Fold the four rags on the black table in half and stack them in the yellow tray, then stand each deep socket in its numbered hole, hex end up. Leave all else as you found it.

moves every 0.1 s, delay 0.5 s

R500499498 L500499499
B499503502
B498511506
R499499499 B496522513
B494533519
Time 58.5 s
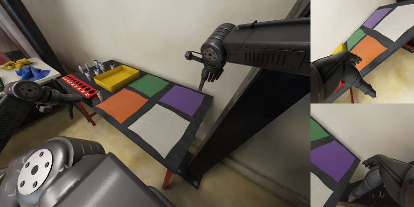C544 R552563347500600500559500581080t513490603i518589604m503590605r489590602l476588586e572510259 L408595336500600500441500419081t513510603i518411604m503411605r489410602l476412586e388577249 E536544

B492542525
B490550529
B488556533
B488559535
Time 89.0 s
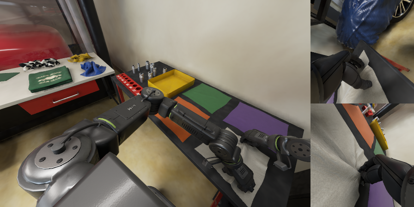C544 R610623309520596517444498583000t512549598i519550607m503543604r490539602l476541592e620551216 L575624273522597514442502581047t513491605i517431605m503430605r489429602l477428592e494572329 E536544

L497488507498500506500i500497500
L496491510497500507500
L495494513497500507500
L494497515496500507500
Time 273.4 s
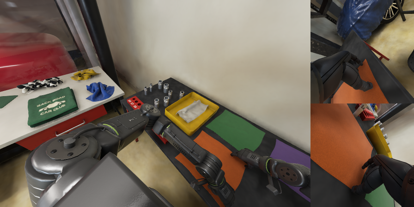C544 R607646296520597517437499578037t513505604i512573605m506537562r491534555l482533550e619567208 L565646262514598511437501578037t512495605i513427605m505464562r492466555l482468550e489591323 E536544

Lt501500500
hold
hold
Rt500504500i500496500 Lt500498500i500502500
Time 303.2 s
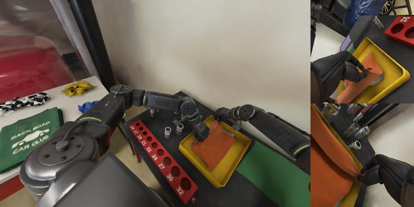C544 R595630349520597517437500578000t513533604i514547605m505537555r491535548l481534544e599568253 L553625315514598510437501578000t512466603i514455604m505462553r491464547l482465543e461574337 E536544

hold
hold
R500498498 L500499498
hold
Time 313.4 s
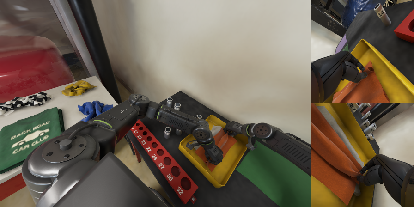C544 R607640331520597517437500578000t513533604i514547605m505537555r491535548l481534544e609571238 L566640294514599510437501578000t512466603i514455604m505462553r491464547l482465543e478583331 E536544

R501499497t500501500i500498500m500499503l501499503 L500499498t501497499i500503499m500500502r500500502l500500501
R502499496t500493500i499505500m500498504r500499505 L501499497t501507501i499494501m500500505r501503504l500501504
R502499496t500495500i499503500m500498504r500500504l501498503 L501499497t500507501m500501505r501501504l501502504
R502499496t500490500i499509500m500499503r500500503l500499503 L501499497t500513501i498488501r500501503l500501503
R501499496t500496500i500503500m500500502r500500502 L501499497t500505501i499496501m500500502r500500502
R501499496t500493500i500507500m500500502 L501499497t500507500i499493500m500500502l500500501
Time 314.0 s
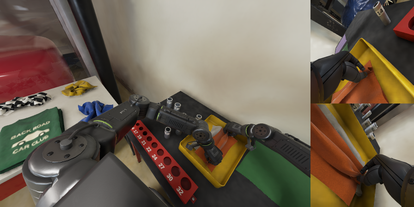C544 R607641331520597517437500578000t513533604i514547605m505537555r491535549l482534544e609572238 L566641294514598510437501578000t512466603i514455604m505462553r491464547l482465543e478583331 E536544

R501499495t500498500i500502500m500501502l500500501 L501500497t500501500i500499500r500500502l500500501
R502499495t500493500i499508500r500500501 L501500497t500507500i500493500m500500502l500500501
R502499495t500497500i499503500 L501500497t500501500i500499500m500500502r500500502l500500501
R503499496t500492500i499507500 L501499497t500506500i500494500r500500502
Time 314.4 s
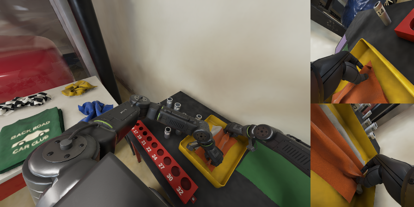C544 R608641330520596517437500578003t513527604i513551605m505535559r492535553l482532548e609572237 L567641294514599510437501578005t512473604i513448605m505463558r492466551l482466547e479583331 E536544

R502499496t500492500i500507500r500499501 L501499497t500507500i500493500l501501502
Lm500500501
hold
hold
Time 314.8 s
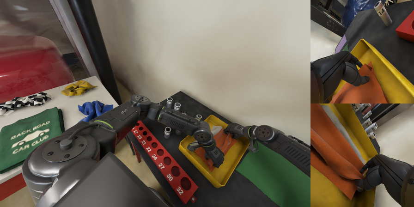C544 R608641329520596517437500578012t512522604i513557605m505536562r492535554l482532550e610572236 L568641293514599510437501578013t512479605i513443605m506463560r492466554l482466548e480584331 E536544

R499499499
hold
hold
R500497498i500501500e500496502 L500498499
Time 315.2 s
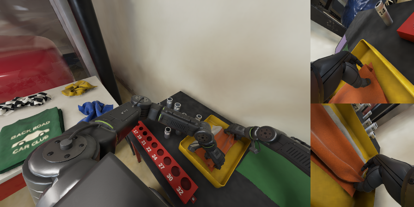C544 R609641328520597517437500578025t512513604i513565605m505536562r492534555l482532550e611572235 L568641292514599510437501578024t512486605i513435606m506463562r492466555l482467550e480584330 E536544

R501495497t500499500i500502500 L500495498
R503491495 L501492497
R503489493 L502489495
R503485493t500499500 L502485495500501500500
R503482494499501500500 L501481496
R502479496 L500479498
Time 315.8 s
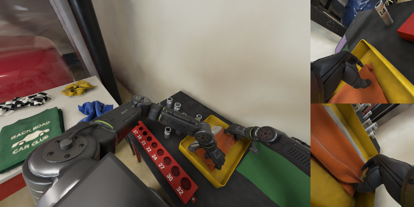C544 R609641328520597517437500578027t512512604i513566605m505536562r492534556l482532550e611572234 L568641292514598510437501578027t512487605i513434606m506463562r492466556l482467550e480584330 E536544

R501478497t500501500i500499500 L499478499e502487505
R500477498500500500500 L499477499
R500478498 L500477499
R500479498i500499500 L500479499
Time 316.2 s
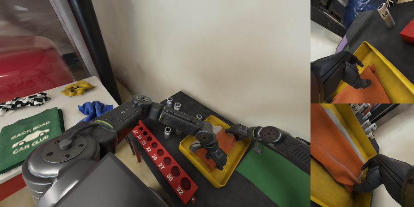C544 R611638326520596517437500578028t512511604i513568605m505536562r492534556l482532550e612569233 L569639291514598510437501578027t512488605i513434606m506463562r492466556l482467550e481583331 E536544

R500482498 L499481498
R500485498 L499485499
R499488499 L499488499
hold
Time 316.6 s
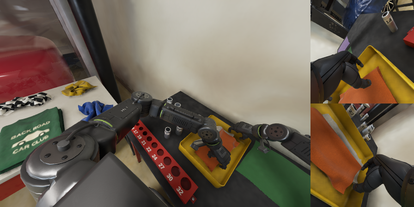C544 R611632325520597516438500578028t512511604i513568605m505536562r492534556l482532550e614566231 L569632291514599510437501578027t512488605i513434606m506463562r492466556l482467550e482579332 E536544

hold
R499498499
hold
hold
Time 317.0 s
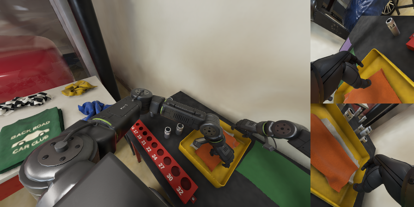C544 R612626325520597516437500578027t512511604i513567605m505536562r492534556l482532550e615563230 L569626290514598510437501578027t512488605i513434606m506463562r492466556l482467550e482576333 E536544

B499496500
B496486500
B493471500
B489457500
B487447500
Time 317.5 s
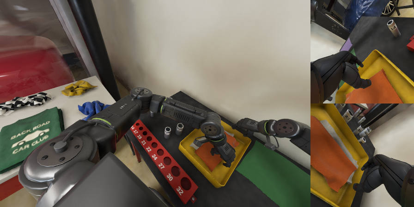C544 R612624325520597516437500578027t512511604i513567605m505536562r492534556l482532550e615562229 L569624290514599510437501578027t512488605i513434606m506463562r492466556l482467550e482575333 E536544

B485443499
B485443499
B487449500
B490459500
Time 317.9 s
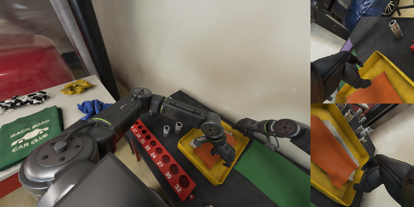C544 R612624324521597516437501578027t512511604i513567605m505536562r492534556l482532550e618562226 L570624290514599510437501578027t512488605i513434606m506463562r492466556l482467550e485575330 E536544

B493472500
hold
hold
hold
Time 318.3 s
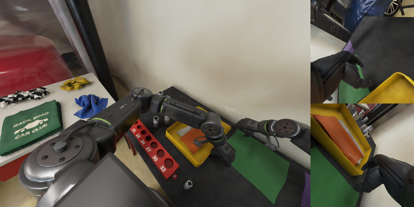C544 R612624325520597516437500578027t512511604i513567605m505536562r492534556l482532550e614562230 L569624290514599510437500578027t512488605i513434606m506463562r492466556l482467550e481575334 E536544

hold
hold
hold
hold
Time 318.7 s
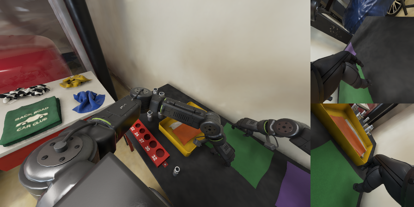C544 R611624326520597517437500578027t512511604i513567605m505536562r492534556l482532550e613562231 L569624291513599510437500578027t512488605i513434606m506463562r492466556l482467550e480575335 E536544

hold
hold
R503498500 L502499500t500501500i500499500
R508498500t500499500i500501500 L507498500t500502500i500498500
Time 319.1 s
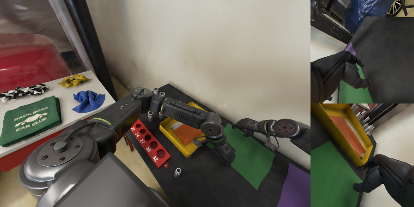C544 R612624325520597516437500578027t512511604i513567605m505536562r492534556l482532550e615562229 L569624290514599510437501578027t512488605i513434606m506463562r492466556l482467550e482575333 E536544

R514497500501501499500 L513497502501501499500
R520496501501501498500t500497500i500503500 L519496503501501498500t500502500
R526495502502502498500t500498500 L524494504502501497500t500502500i500498500
R531494503502502497500t500498500 L529493504502501497500t500503500i500498500
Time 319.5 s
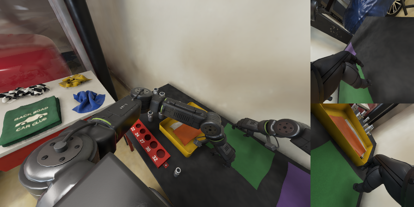C544 R612624325520597516437500578027t512511604i513567605m505536562r492534556l482532550e615562229 L569624290514599510437501578027t512488605i513434606m506463562r492466556l482467550e482575333 E536544

R534493503t500498500i500502500 L532493505502502497500i500497500
R536493503502502497500t500498500i500502500 L533493505502502497500t500503500
R537493503502502497500t500497500i500503500 L533493505502502497500t500503500i500497500
R536493504502502497500i500502500 L533493505502501497500t500503500i500497500
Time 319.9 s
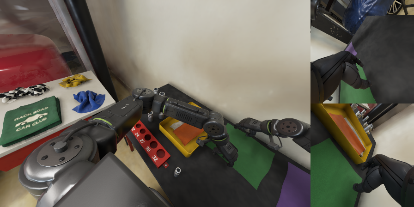C544 R616623325521596517438500578029t512511604i513568605m505536562r492534556l482532550e615563229 L573624291514598511438501578029t512489605i513432606m506463562r492466556l482467550e485575332 E536544

R533493503502502497500t500497500i500503500 L530493505502501497500
R528494503i500502500 L526494504502501497500t500502500i500498500
R522495502502501498500i500502500 L520495503t501502500
R516496501 L515496503
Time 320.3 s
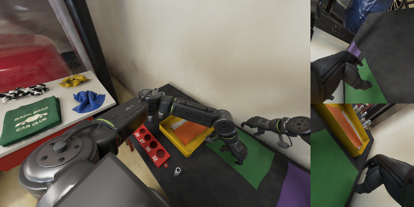C544 R626622326523596518439500579032t512508604i513571605m505536562r492534556l482532550e614564231 L582622293517598512439501580033t512492605i513429606m506463562r492466556l482467550e492574329 E536544

R509497500 L509497502501500498500
hold
L500499500501500499500
hold
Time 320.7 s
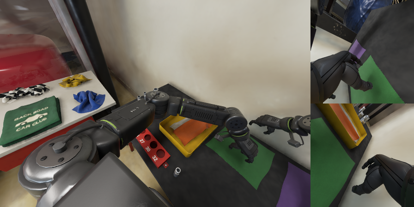C544 R637620328526595519441500580037t512505604i512574605m505536562r492534556l482532550e612565235 L593620294520597513441501581038t512495605i512426606m506463562r492466556l482467550e500574325 E536544

hold
R498499500500500499500
hold
hold
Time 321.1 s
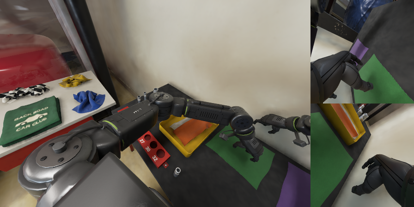C544 R642619328527594520441499581038t512505604i512575605m505536562r492534556l482532550e610566238 L597619295521597514441501581039t513496605i512426606m506463562r492466556l482467550e503573323 E536544

R498499499 L498499500
hold
hold
R498501499 L498502500
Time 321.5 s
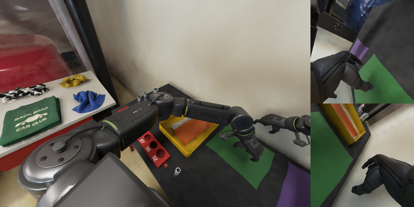C544 R642619328527594520441500581038t512505604i512575605m505536562r492534556l482532550e610566238 L597619295521597515441501581039t513496605i512426606m506463562r492466556l482467550e503573323 E536544

R498507499e499506503 L498508500e501506500
R498515499e499515503 L498517500e501515500
R498525499e498525503 L499526500e501525499
R499532499e497532504 L499532500e501531498
R499533499e497533504 L499533500e501533498
R498532499e497533504 L498532500e501533498
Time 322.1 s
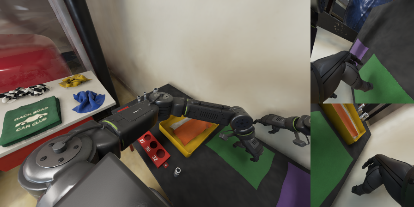C544 R642619328527594520441500581038t512505604i512575605m505536562r492534556l482532550e610566238 L597619295521597515441501581039t513496605i512426606m506463562r492466556l482467550e503573323 E536544

R498528499e498530503 L498528499e501530499
R498527499e498529503 L498527499e501529499
R498523499e499527502 L499524499e501527500
R498516499e500521502 L499517500e501521500
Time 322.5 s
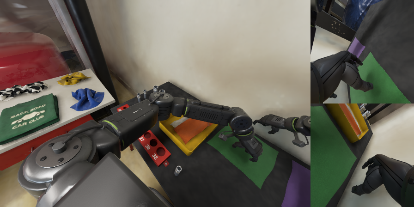C544 R642620328527594520441500581038t512505604i512575605m505536562r492534556l482532550e610564238 L597620296521597515441501581039t513496605i512426606m506463562r492466556l482467550e503572323 E536544

hold
hold
hold
hold
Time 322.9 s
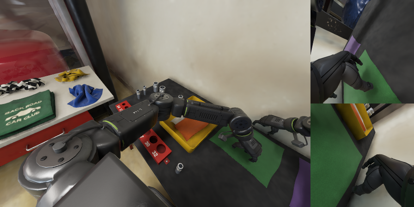C544 R642621328527594520441500581038t512505604i512575605m505536562r492534556l482532550e610565238 L597621295521597515441501581039t513496605i512426606m506463562r492466556l482467550e503573323 E536544

hold
R499505500 L499505499
R499510499 L499509499
R498514499500501500500 L500514498
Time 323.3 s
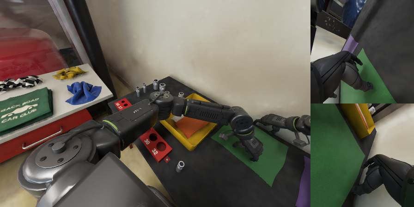C544 R642619328527594520441500581038t512505604i512575605m505536562r492534556l482532550e610565238 L597619296521597515441501581039t513496605i512426606m506463562r492466556l482467550e503573323 E536544

R498514499 L500514499
R499511499 L499511499
R499505499 L499506499
hold
hold
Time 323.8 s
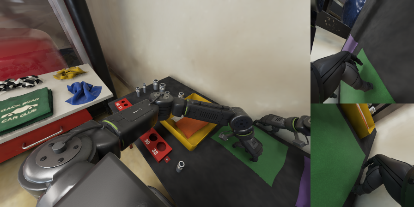C544 R642620328527594520441500581038t512505604i512575605m505536562r492534556l482532550e610566238 L597620295521597515441501581039t513496605i512426606m506463562r492466556l482467550e503573323 E536544

hold
hold
R498500499 L499500500
R499501500 L499501500
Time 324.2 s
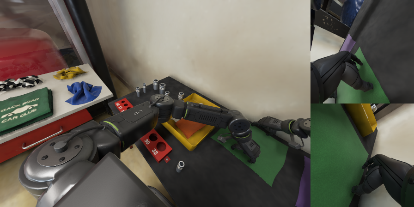C544 R642624328527594520442500581038t512505604i512575605m505536562r492534556l482532550e609568239 L597624295521597515441501581039t513496605i512426606m506463562r492466556l482467550e503575322 E536544

R499502500
R499502500 L499502500
R499502500 L499502500
R499502500 L499502500
R499502500 L499503500t500499500
R499503500 Lt500493500i500506500m500500499r500500499l500500499
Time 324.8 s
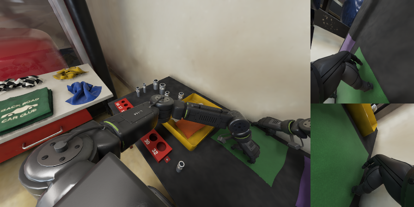C544 R642625328527594520442500581038t512505604i512575605m505536562r492534556l482532550e609568239 L597625295521597515441501581039t513496605i512426606m506463562r492466556l482467550e503576322 E536544

Rt501500500 L500502500t501487500i501512500m500500497r500500497l500500498
R499502499 Lt501484499i501515499
L500502500t501487499i501511499m500500497l501500498
Lt501490499m500500497r500500498l501499498
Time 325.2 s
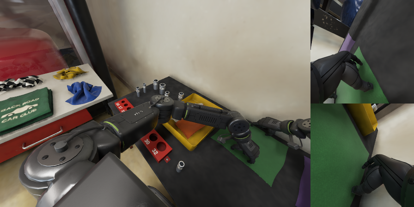C544 R643626329527594520442500581038t512504604i512575605m505536562r492534556l482532550e608569241 L597625295522597515441501581039t513496605i512426606m506463562r492466556l482467550e504576322 E536544

Rt501500501 Lr500500498
Lt501495500m500500497r500500498l500500498
Rt502500501 Lt501496500i500502500m500500499r500499498l500500498
Lr500499499l500500499
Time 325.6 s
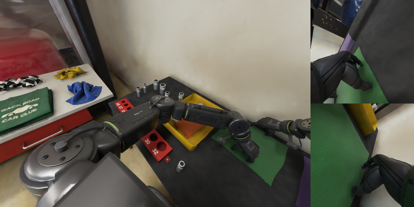C544 R643626329528594520442500581038t512504604i512574605m505536562r492534556l482532550e608569241 L598625296522596515441501581031t512491605i513433606m506463560r492466553l482467548e504576322 E536544

Lt501497500i500501500m500500502r500500501l500500501
Lm500500503r500500502l500500502
Rt502499500i501498501 Lt501498500
Rt501499500i500499501 Lt501499500i500499500m500500502r500500502
Ri500501500 Lt501501500i500498500m500500503l500501502
Lt501505500i500493500m500500503r500501503l500501502
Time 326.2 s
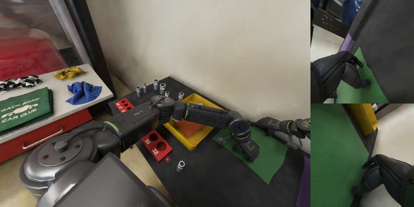C544 R643626329528594520442500581038t512504605i512574605m505536562r492534556l482532550e608569241 L598625296522596515441501581024t511486604i513437605m506463556r492465550l482466545e504576321 E536544

Rt501505500i501494500m500500499r500500499 Lt501502500i500496500r500500502l500501502
Rt501512500i501488500m500500497r500500497l501501498 L500502500500500501500t501509500i500490500
Ri501487500 Lt502505501i500495501r500500501l500500501
Rt501509500i501491500m500500497 Lt502511500i500489500
R499503499499500499500m500500497r500500498l500500498 Lt502513500i501488500
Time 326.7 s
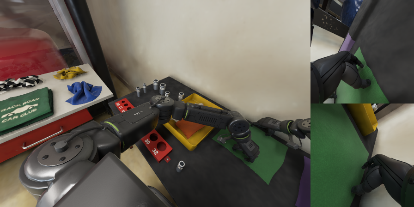C544 R643626329528594520442500581038t512504605i512574606m505536562r492534556l482532550e608569241 L598625296522596515441501581024t511487604i512436605m506463561r492466553l482467548e504576322 E536544

Rt501504499i500496499r500500498 L499503500t502513499i501487499
Rt501502499i500497499r500500498l500500498 Lt502511499i501490499
Rt501502500i500496500m500501500r500501499l500501499
R500502499t501502500r500501500l500501500 Lt501502500i500499500
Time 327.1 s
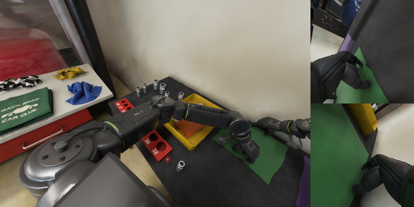C544 R643625329528594520442500581030t512509605i513568606m505536559r492534553l482533548e608569241 L598625296521597515441500581030t512490604i512432605m506463562r492466555l482468550e504576321 E536544

Rt501502500i501497500m500500502r500501501l500500501 Lt501491501i500509501m500500499r500500499l500500499
Rr500500502l500499502 Lt501484501i501516501m500500497r500500497l501500498
Rt501501500m500500502 Lt501481500i501518500
Rm500500502r500500502 Lm500500497l501499498
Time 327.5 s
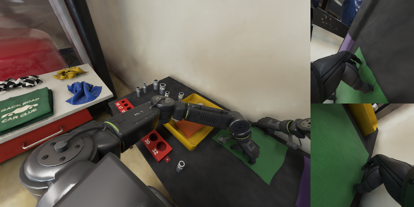C544 R643626329528594520442500581028t512511604i512568605m505536557r492534551l482533546e608569241 L598626296521597515441500581046t512500604i513421605m506463562r492466555l482468550e505576321 E536544

Rt501500500i500497500r500500501l501500501 Lt502487499i502513499m500500497r500500498l501500498
Rt501499500i500498500m500500502r500500501 Li501510499r500500498
Rt501498500i500501500m500500502r500500501l500500501 Li501507499m500500497r499500498l500500498
Rt501497500i500502500m500500502r500500502l500500502 Lt502496500r499500498
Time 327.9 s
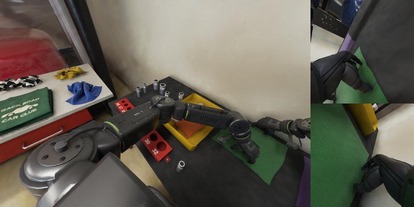C544 R643626329528594520442500581028t512512604i512568605m505536559r492534552l482533547e608569241 L598625295521597515441500581039t511496605i512426606m506463560r492466554l482468549e505576321 E536544

Rt501496500i500503500 Lt501497500r500499498
Li500503500m500500501r500499499l500499500
R500503499t501496500 Lt501498500m500500502r500499501l500499501
Rt501496500 Li500502500m500500503r500500502
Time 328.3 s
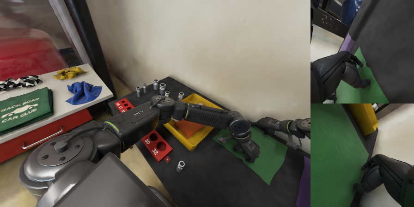C544 R643626329528594520442500581028t512511604i512568605m505537560r492534554l482533548e608569241 L598625295521597515441500581025t511486604i513434605m506463557r492466552l483467547e504576321 E536544

Rt501495501i500504501 Lm500500503r500500503l500500502
R499504500t502493500i501507500 Lt502499500i501501500
Rt502493500 Lm500500502r500500502l500501502
R499504500t502494500i501508500
Ri501509500 Lm500500502
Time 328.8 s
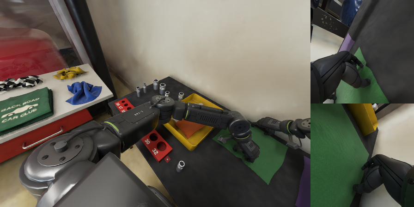C544 R643626329528594520442500581030t512510604i512569605m505537562r492534555l482533550e608569241 L598625296521597515441500581023t511485604i512437605m506463556r492466550l482466545e505576321 E536544

Lt501499500r500500501
R499503500t502495500i501511500
Rt502495499i501513499
Ri501514499 Ll500500501
Rt501496499
Rt500503500i500499500
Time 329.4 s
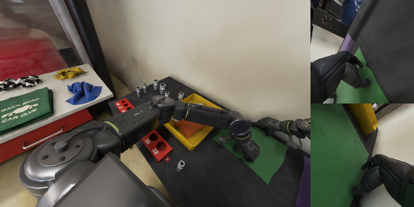C544 R643626329528594520442500581038t513503605i513571605m505537562r492534555l482533550e608569242 L598625296521597515441500581023t511485604i513437605m506463561r492466554l482467548e505576322 E536544

Rt500511501i501490500m500500498r500500498l500500498
Rt500518500i501483499m500500497
Rr500500497l501500498
Rt501512500i501488500m500500498
R499503499500500500500t501503500i501496500m500499500r500500499
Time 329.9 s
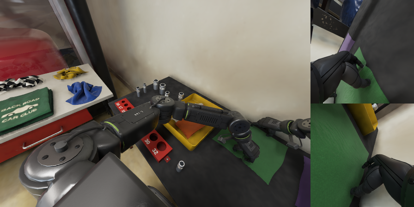C544 R643626329528594520442500581044t514500604i513576606m505537562r492534555l482533550e608569242 L598625296521597515441500581023t511485604i513437605m506463561r492466554l482467549e504576322 E536544

Rt500495500i500504500m500500502r500500502l500500501
Rt500490500i500509500m500500503
Rt500489500i500510500
Rt501488500i501512500r500500501l500500501
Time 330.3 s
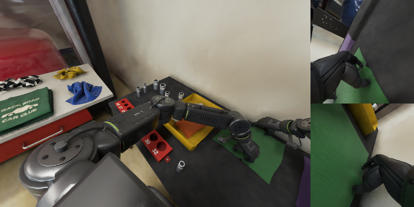C544 R643626329528594520442500581030t512509605i512569605m505537560r492534553l482533548e608569242 L598625296521597515441500581023t511485604i513436605m506463561r492466554l482467549e505576321 E536544

R499503499t501490499i501512499l500500501
Ri501512499
Ri501512498
hold
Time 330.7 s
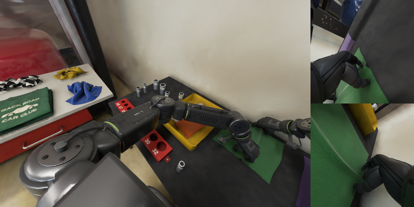C544 R643626329528594520442500581029t512511605i512568605m505536561r492534554l482533549e608569241 L598625296521597515441500581023t511485604i513436605m506463561r492466554l482467549e505576321 E536544

Rt501497500i501509499
Ri501506499
Rt501503500i500497500
R500503499t501505501i500493502 Lt501500500i500500501r500500501
